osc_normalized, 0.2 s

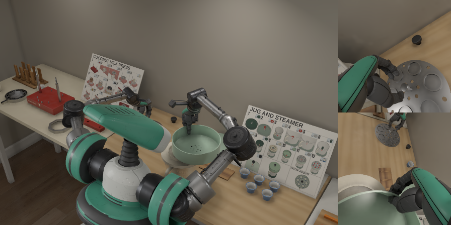R 497 33 238, -14 -17 -97, 61 76 -23, 0, tips 15 40 123, 22 51 125, 7 52 125, -10 43 56, -22 42 51. L 657 429 75, 0 -1 -100, -99 -15 0, 37, tips 15 -21 125, 24 -72 126, 6 -73 126, -10 -40 66, -21 -39 60. Base. Camera -666 -752 1234, 67 51 -54, 60 -80 -2

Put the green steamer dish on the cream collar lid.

[-0.021, 0.086, -0.001, -0.009, 0.002, 0.000, 1.00, 0.000, 0.000, 0.000, 0.000, 0.000, 0.000, 0.000, 0.000, 0.000, 0.000, 0.000, 0.000, 0.000, 0.000, 0.000, 0.000, 0.000, 0.000, 0.000, 0.000, 0.000, 0.24, 0.000, 0.000, 0.000, 0.000, 0.000, 0.000, 0.000, 0.000, 0.000, 0.000, 0.000, 0.000, 0.000, 0.000, 0.000, 0.000, 0.000, 0.000]
